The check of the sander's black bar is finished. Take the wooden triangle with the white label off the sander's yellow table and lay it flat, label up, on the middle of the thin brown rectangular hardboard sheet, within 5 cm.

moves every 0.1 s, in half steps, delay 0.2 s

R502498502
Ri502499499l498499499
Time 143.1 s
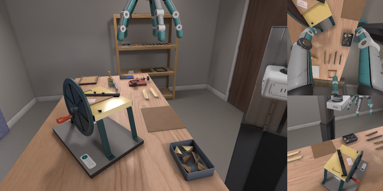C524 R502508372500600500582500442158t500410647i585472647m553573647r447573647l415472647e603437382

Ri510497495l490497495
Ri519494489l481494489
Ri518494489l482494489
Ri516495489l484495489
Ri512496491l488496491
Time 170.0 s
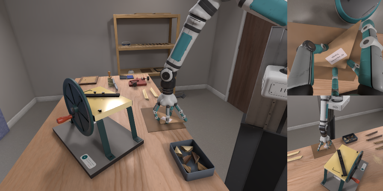C524 R529621442500600500438500421071t500458645i600467640m526536646r473536646l400467639e574470419

hold
hold
R498494500i497501502r503496500l504501502
R492486500
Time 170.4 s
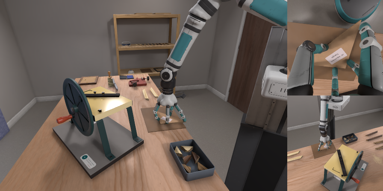C524 R529621442500600500438500421071t500458646i595469642m526536646r473536646l407469643e574470419

R476482503
R462486505
R456496507
R460506506
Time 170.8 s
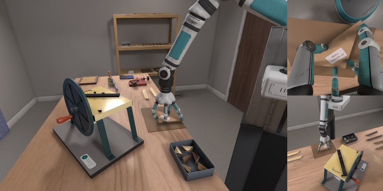C524 R527619442500600500438500421071t500458646i593470644m526535646r474536646l409470645e574469419

R474510503
R488512500
hold
R502502500
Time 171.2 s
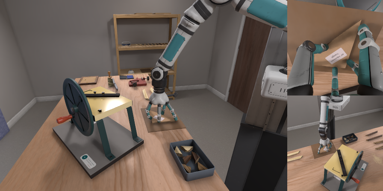C524 R518620444500600500438500421071t500458646i593470644m526535646r474536646l410470645e571474419

hold
hold
R502498500
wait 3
Rt500504499i501499499
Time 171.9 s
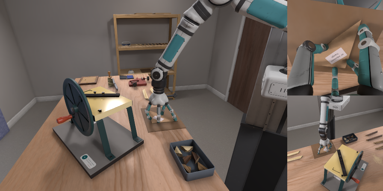C524 R518621444500600500438500421071t500458646i593470644m526535646r474536646l410470645e571475419

Rt500499500i508497495m500501500r500501500l492498495
Rt500492501i511496493m504505500r497505500l482495488
Rt500489501i517495488m505508500r495507500
Ri513496490r495507500l487496491
Ri509497492r497504500l492497494
Rl494498495
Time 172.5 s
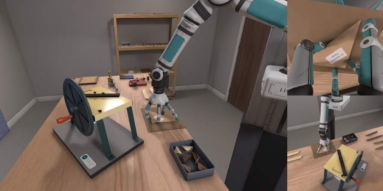C524 R518621444500600500438500421084t500450647i606465635m529540646r471540646l394466635e571475419

Ri503499497
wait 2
Rl498499498
R502496498
R502490498
R502478500l499500499
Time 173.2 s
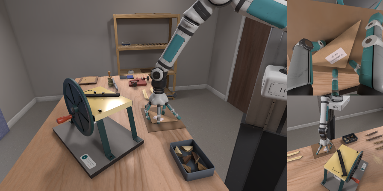C524 R518621444500600500438500421089t500447647i611464631m531543646r469543646l389464631e571475419

R502462500
R502442500
R502426498
R502420500
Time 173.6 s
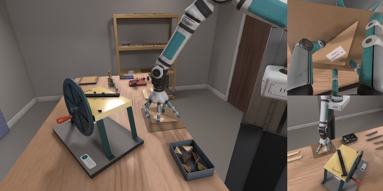C524 R518617444500600500438500421089t500447647i611464631m531543646r469543646l387464629e572472418

R502432500
R502462500
hold
hold
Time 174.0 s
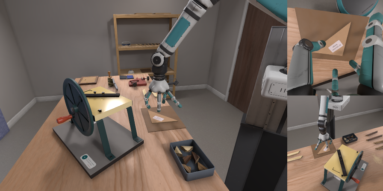C524 R518603444500600500438500421090t500447647i611464631m531543646r469543646l388464630e579462415

hold
hold
hold
hold
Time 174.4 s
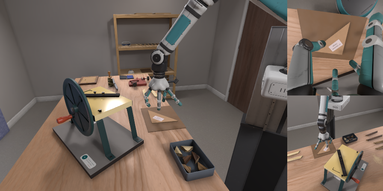C524 R518600444500600500438500421090t500447647i611464631m531543646r469543646l388464630e579461415

R504498499
hold
hold
hold
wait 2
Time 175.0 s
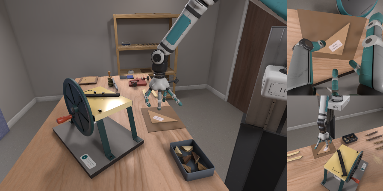C524 R518600444500600500438500421090t500447647i611464631m531543646r469543646l388464630e579461415

hold
hold
hold
hold
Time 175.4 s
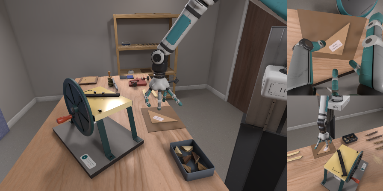C524 R518600444500600500438500421090t500447647i611464631m531543646r469543646l388464630e579461415

hold
hold
hold
hold
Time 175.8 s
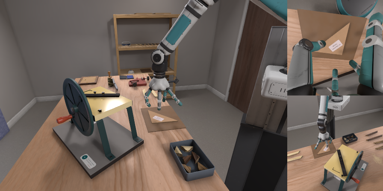C524 R518600444500600500438500421090t500447647i611464631m531543646r469543646l388464630e579461415

done
